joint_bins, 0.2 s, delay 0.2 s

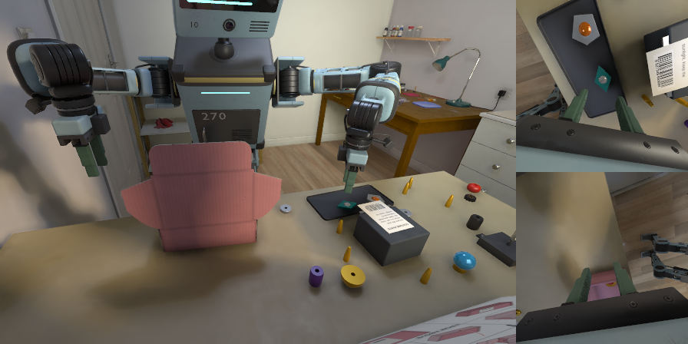R joints 134 46 -87 89 -82 101 -50, 562 -284 210, 0 1 -100, -100 -6 0, 40. L joints 142 64 -116 108 -84 79 -69, 489 356 87, 1 -2 -100, 94 -35 1, 51. Torso joints 329. Base. Camera 1083 19 476, -86 10 -49, 10 99 2

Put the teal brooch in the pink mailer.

128 128 128 128 128 128 128 94 128 129 128 128 128 128 128 118 128 128 128 128
